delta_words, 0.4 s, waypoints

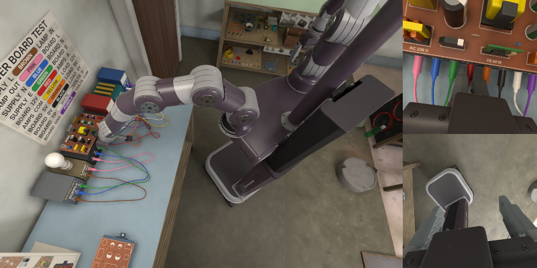R 529 646 763, 0 100 0, 97 0 24, 94. L -433 825 352, -48 87 10, 19 -1 98, 11. Base. Camera 872, 3 90 44, 100 -4 0

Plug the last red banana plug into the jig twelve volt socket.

R right 0 L up 1 near 1 tipleft 1 open 15 B500500500
